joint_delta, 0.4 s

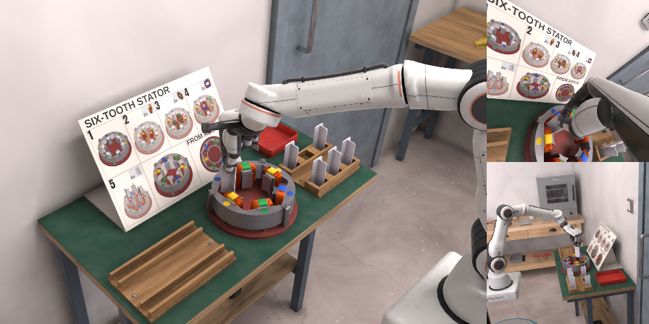R joints -29 15 96 -58 62 62, 656 214 154, 3 -1 -100, 88 -47 3, 0, tips 29 57 176, 29 75 177, 8 57 91, -14 53 84, -30 54 77. Torso joints 388. Base. Camera -103 924 961, 56 -56 -61, -68 -73 4

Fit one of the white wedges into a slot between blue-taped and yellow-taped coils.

R500502502499496505500t502511496i500492497m500500500r499500499l500500501
